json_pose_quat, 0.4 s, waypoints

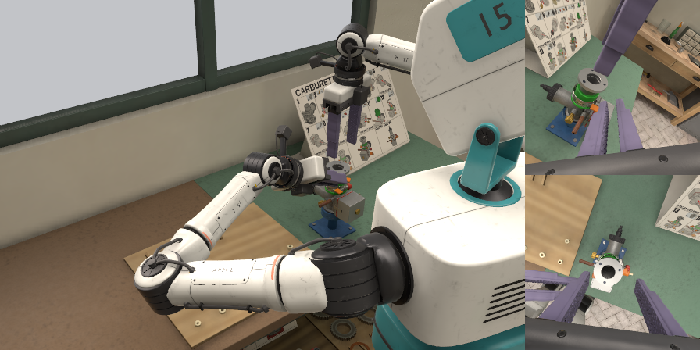R 548 -32 252, 0 0 -100, 49 -87 0, 74. L 479 12 204, 28 -83 -48, -65 -53 55, 14. Base. Camera -437 557 914, 78 -30 -55, -36 -93 1
{"right": {"position": [0.548, -0.032, 0.252], "rotation": [0.002, 0.968, 0.251, 0.000], "gripper": 0.074}, "left": {"position": [0.479, 0.012, 0.204], "rotation": [0.419, 0.824, -0.244, 0.292], "gripper": 0.014}, "base": [0.000, 0.000, 0.000]}

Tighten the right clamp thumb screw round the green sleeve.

{"right": {"position": [0.545, -0.023, 0.241], "rotation": [-0.001, 0.959, 0.283, 0.000]}, "left": {"position": [0.477, 0.025, 0.184], "rotation": [0.553, 0.795, -0.069, 0.239]}}
